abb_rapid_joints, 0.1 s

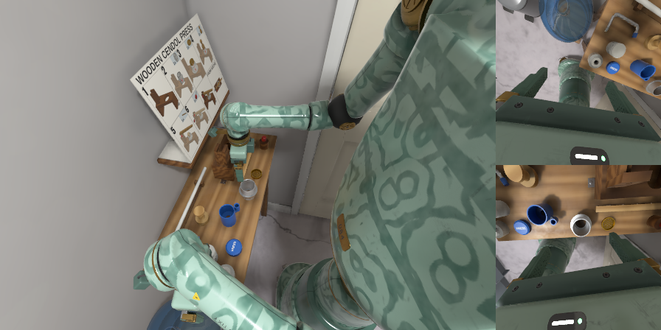R joints 3 20 -5 93 58 -115 43, 356 -330 1010, 0 0 -100, 0 -100 0, 110. L joints 21 -5 -29 80 50 -125 74, 407 61 1051, 0 0 -100, 0 -100 0, 110. Torso joints 635. Base. Camera 273 158 1620, 8 -62 -78, -100 -7 -5
T_ROB_R: MoveAbsJ [3.3,19.8,-4.5,92.6,58.4,-115.4,43.5], vmax, fine, tool0;
T_ROB_R: g_MoveTo 110.0;
T_ROB_L: MoveAbsJ [21.1,-4.5,-29.3,79.9,50.2,-124.9,73.9], vmax, fine, tool0;
T_ROB_L: g_MoveTo 110.0;
Set_torso [635.4];
Set_base [0.0,0.0,0.0];

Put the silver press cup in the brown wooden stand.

T_ROB_R: MoveAbsJ [3.4,20.0,-4.5,93.2,58.9,-116.1,44.0], vmax, fine, tool0;
T_ROB_L: MoveAbsJ [20.9,-4.6,-29.0,80.9,50.7,-126.2,74.5], vmax, fine, tool0;
Set_torso [611.5];
Set_base [0.0,0.1,0.0];
